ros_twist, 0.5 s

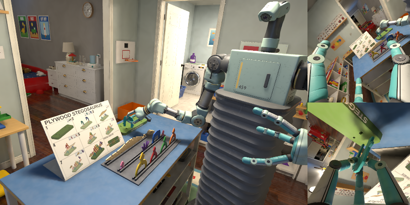R 308 -673 115, 41 -71 -57, 87 49 1, 1, tips 0 -11 146, 6 5 144, -4 5 145. L 438 149 415, 12 -99 -7, -98 -11 -16, 142, tips 0 82 147, 71 -41 147, -71 -41 147. Base. Camera 989 287 652, -65 -69 -32, -74 67 7

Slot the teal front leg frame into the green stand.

right_twist: {linear: {x: -0.006, y: -0.079, z: -0.032}, angular: {x: 0.01, y: 0.00, z: -0.29}}
right_gripper: {position: 0.018}
right_thumb: {thumb_x: 0.000, thumb_y: 0.000, thumb_z: 0.000}
right_index: {index_x: 0.000, index_y: 0.000, index_z: 0.000}
right_middle: {middle_x: 0.000, middle_y: 0.000, middle_z: 0.000}
left_twist: {linear: {x: 0.001, y: -0.001, z: 0.000}, angular: {x: 0.00, y: 0.00, z: 0.00}}
left_gripper: {position: 0.142}
left_thumb: {thumb_x: 0.000, thumb_y: 0.000, thumb_z: 0.000}
left_index: {index_x: 0.000, index_y: 0.000, index_z: 0.000}
left_middle: {middle_x: 0.000, middle_y: 0.000, middle_z: 0.000}
cmd_vel: {linear: {x: 0.000, y: 0.000}, angular: {z: 0.000}}
